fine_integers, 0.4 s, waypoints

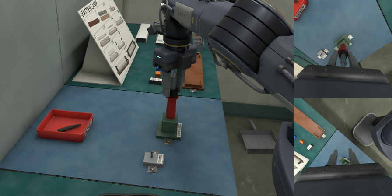R 298 -355 233, 0 0 -100, -72 69 0, 35. L 449 -194 138, 0 0 -100, -71 -70 0, 35. Base. Camera 432 561 524, 10 -87 -48, -99 -13 4
29834,-35472,23268,-12284,28912,45,3504,44922,-19386,13825,-28980,12127,15,3469,0,0,0

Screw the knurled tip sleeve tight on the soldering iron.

29836,-35478,23257,-12283,28910,32,3504,44813,-19448,13735,-29002,12068,26,3629,-6,9,-1
